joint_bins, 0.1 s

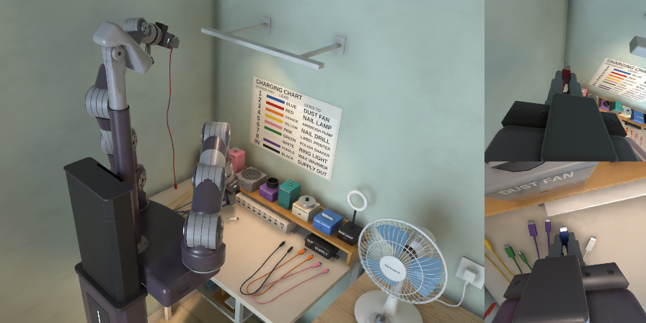R joints -39 55 -4 92 -21 28 59, 477 103 53, 25 -2 -97, -3 -100 1, 15. L joints 29 -10 -22 95 12 53 -19, 379 319 674, 87 28 -42, 26 -96 -10, 15. Torso joints 663. Base. Camera -642 -956 1154, 64 57 -51, 69 -73 4

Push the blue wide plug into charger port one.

128 128 128 127 128 128 127 0 128 128 128 128 128 128 128 0 128 128 128 128
